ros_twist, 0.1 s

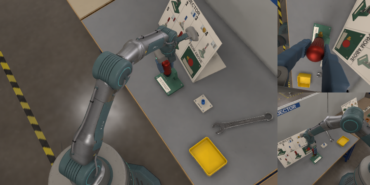R 520 392 172, 0 0 -100, 99 16 0, 39. Base. Camera 347 -415 1680, -1 43 -90, 94 -31 -16

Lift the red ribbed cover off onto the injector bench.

twist: {linear: {x: -0.013, y: 0.033, z: 0.000}, angular: {x: 0.00, y: 0.00, z: 1.96}}
gripper: {position: 0.029}
cmd_vel: {linear: {x: 0.000, y: 0.000}, angular: {z: 0.00}}
